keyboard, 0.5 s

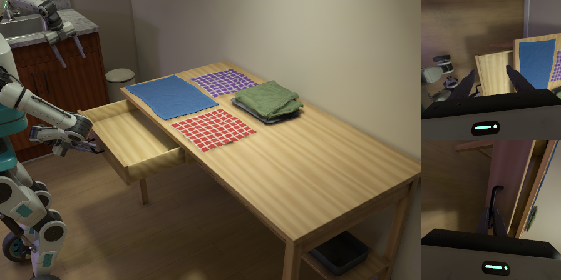R -564 1053 1653, 70 56 44, 47 -83 31, 12. L -666 732 1931, 22 97 14, 81 -26 53, 89. Base. Camera 1771, -1 53 85, 100 2 0

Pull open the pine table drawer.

R> d1 r4 k3 j4 z19
